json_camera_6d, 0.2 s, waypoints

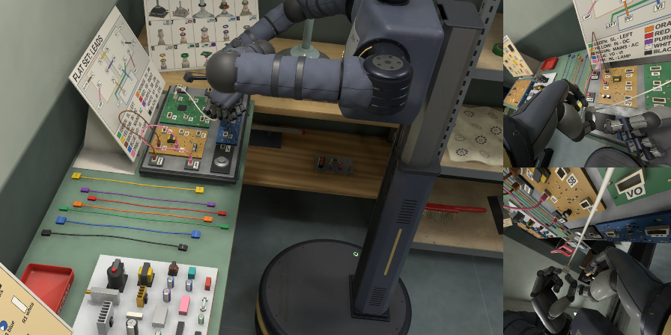R -60 -169 1695, 25 25 -93, 11 95 29, 16, tips 15 25 124, 15 69 125, 6 43 74, -10 40 66, -22 39 59. L -87 -142 1650, -9 69 72, 86 -31 40, 4, tips 18 -33 107, 18 -59 108, 7 -44 67, -10 -42 59, -22 -40 54. Base. Camera 1899, 7 -75 -65
{"right": {"position": [-0.060, -0.169, 1.695], "rotation": [-0.961, 0.175, -0.212, 0.110, 0.952, 0.286], "gripper": 0.016, "thumb": [0.015, 0.025, 0.124], "index": [0.015, 0.069, 0.125], "middle": [0.006, 0.043, 0.074], "ring": [-0.010, 0.040, 0.066], "little": [-0.022, 0.039, 0.059]}, "left": {"position": [-0.087, -0.142, 1.650], "rotation": [-0.503, -0.652, 0.568, 0.860, -0.312, 0.403], "gripper": 0.004, "thumb": [0.018, -0.033, 0.107], "index": [0.018, -0.059, 0.108], "middle": [0.007, -0.044, 0.067], "ring": [-0.010, -0.042, 0.059], "little": [-0.022, -0.040, 0.054]}, "base": [0.000, 0.000, 0.000]}

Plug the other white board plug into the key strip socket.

{"right": {"position": [-0.078, -0.148, 1.678], "rotation": [-0.963, 0.231, -0.142, 0.201, 0.960, 0.197], "gripper": 0.016, "thumb": [0.015, 0.024, 0.125], "index": [0.015, 0.068, 0.125], "middle": [0.006, 0.043, 0.074], "ring": [-0.010, 0.040, 0.066], "little": [-0.021, 0.039, 0.059]}, "left": {"position": [-0.087, -0.142, 1.650], "rotation": [-0.503, -0.652, 0.568, 0.860, -0.312, 0.403], "gripper": 0.000, "thumb": [0.018, -0.034, 0.105], "index": [0.019, -0.056, 0.107], "middle": [0.007, -0.044, 0.067], "ring": [-0.010, -0.042, 0.059], "little": [-0.021, -0.041, 0.054]}, "base": [0.000, 0.000, 0.000]}
